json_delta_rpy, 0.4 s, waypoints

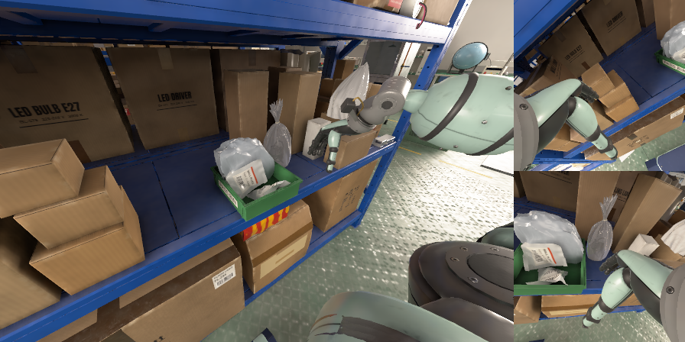R 388 -459 169, 5 24 -97, 91 -42 -6, 96, tips 15 -9 124, 21 103 125, 4 103 126, -12 102 122. L 359 136 309, 0 0 -100, -100 0 0, 96, tips 15 12 123, 21 -106 124, 4 -106 125, -13 -107 122. Camera 119 -50 429, 69 -47 -56, -56 -83 1

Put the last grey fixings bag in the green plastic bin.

{"right": {"position": {"x": -13.9, "y": -12.1, "z": 6.3}, "rotation": {"roll": -1.1, "pitch": 1.9, "yaw": 2.8}, "thumb": {"thumb_x": 0.1, "thumb_y": -2.8, "thumb_z": -0.4}, "index": {"index_x": -0.1, "index_y": 2.9, "index_z": -0.6}, "middle": {"middle_x": 0.0, "middle_y": 3.0, "middle_z": -0.1}, "ring": {"ring_x": 0.0, "ring_y": 4.8, "ring_z": 0.1}}, "left": {"position": {"x": 0.3, "y": 0.2, "z": 0.1}, "rotation": {"roll": 0.1, "pitch": 0.1, "yaw": 0.0}}}
